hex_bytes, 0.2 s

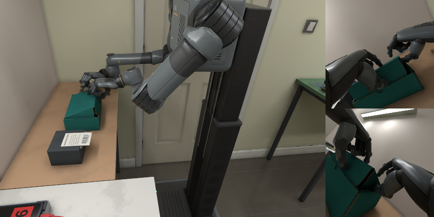R -368 531 978, -42 63 -65, -41 -77 -49, 13, tips 18 30 122, 26 75 125, 6 44 75, -13 40 67. L -298 521 911, -50 86 -4, 84 50 22, 25, tips 19 -20 123, 26 -79 126, 6 -44 75, -13 -40 66. Base. Camera 626, 3 53 85, 100 -6 0

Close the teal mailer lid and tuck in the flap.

80182A7D2800800800A468057B58028008008008008008008008008007B68B7776800800800C507F080D80480280E7F3800800800800800800800800800
